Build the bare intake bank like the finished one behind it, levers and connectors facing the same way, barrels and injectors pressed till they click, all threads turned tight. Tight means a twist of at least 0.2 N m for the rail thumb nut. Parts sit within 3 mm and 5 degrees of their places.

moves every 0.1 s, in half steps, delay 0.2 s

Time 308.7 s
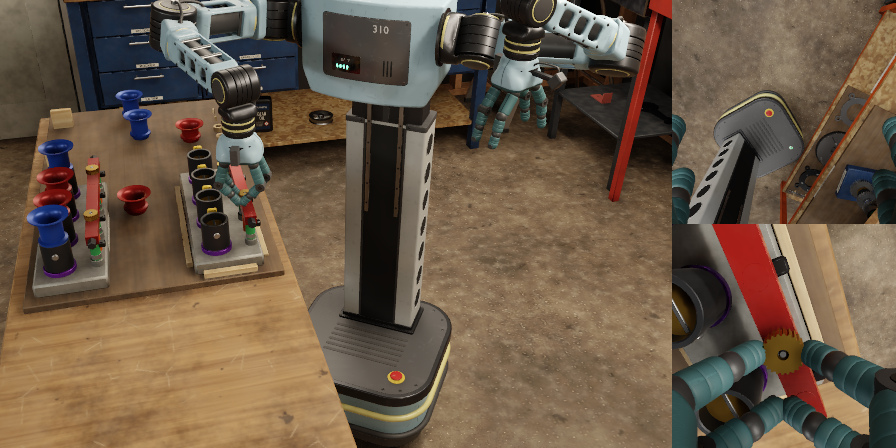C532 R455671559500600500592500461019t519482630i519517631m481505627r481493627e417611625 L577634556500600500423500436112t519566631i519434631m481434631r481566631e632612598

R492498509500564500500t500496500i500505500m500505500r500495500
R497498505500524500500t500493500i500508500m500513502r500488502
R502498502498492502500t500493500i500506500m500515503r500487503
R506496499491442504500t500497500m500513503r500488503
R513496497487398505500m500509502r500492502e497496504
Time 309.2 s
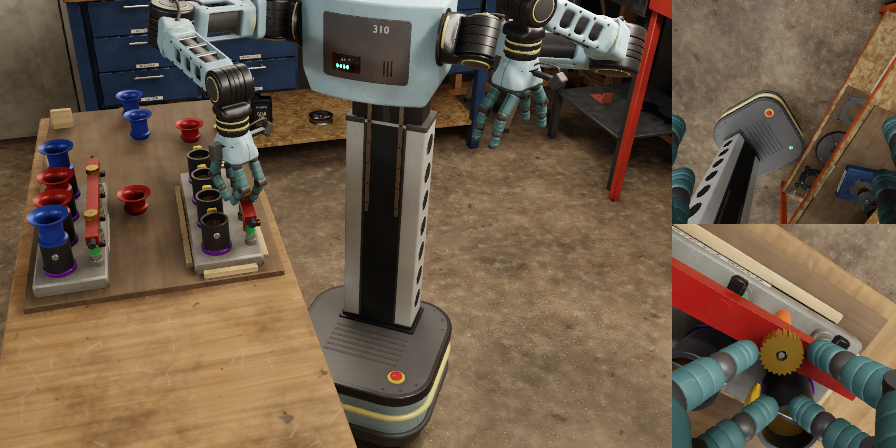C532 R454671560500600500573500432033t519475631i519524631m481515628r481484628e416611626 L577634556500600500423500436112t519566631i519434631m481434631r481566631e632612598

R517496495487366503500m500505502e497498504
R519498498493354503500t500501500r500497501
R520500502496350501500m500502501
R521500508498350500500
R518500514500350500500
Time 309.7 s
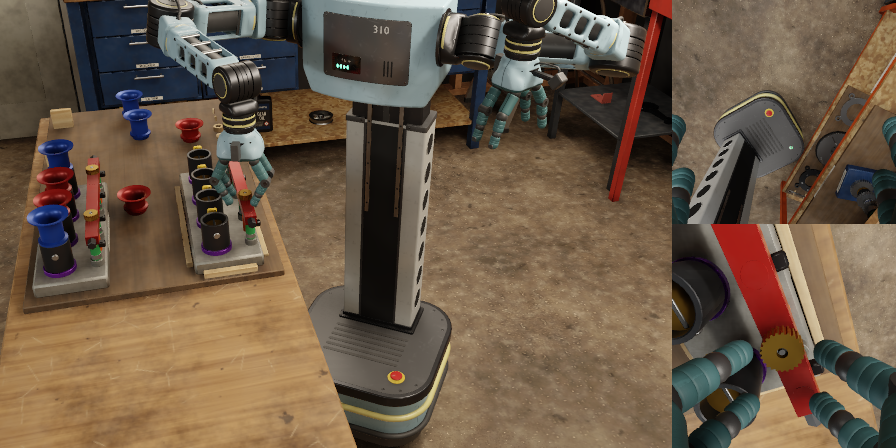C532 R457671559501600493599500514035t519475631i519525631m481524631r481476631e415611627 L577634556500600500423500436112t519566631i519434631m481434631r481566631e632612598

R515500517500350500500
R512500519500350500500
R510500520500350500500
R503498523500350500500
R499500524500350500500e497502504
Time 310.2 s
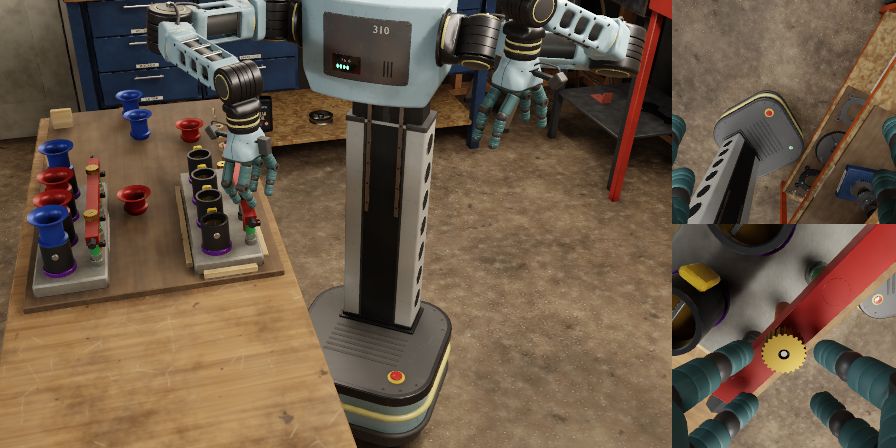C532 R461671561507600498533500595034t519475631i519525631m481525631r481476631e415614627 L577634556500600500423500436112t519566631i519434631m481434631r481566631e632612598

R495498523498350500500
R491498523500350500500
R486498519500350500500
R482500517500350500500
R479500512500350500500
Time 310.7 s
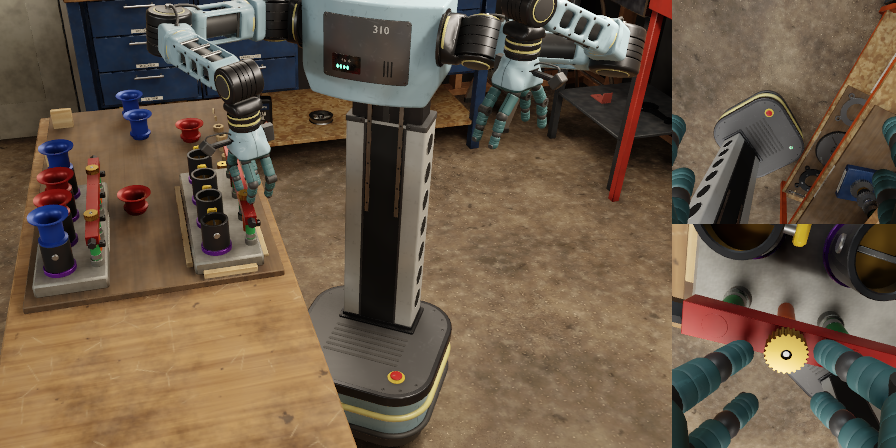C532 R459671566504600505424500564034t519475631i519525631m481525631r481476631e414615627 L577634556500600500423500436112t519566631i519434631m481434631r481566631e632612598

R478500510500350500500
R476500505500350500500
R478500499500350500500e500498500
R481500494500350500500e502494498
R482498490500350500500
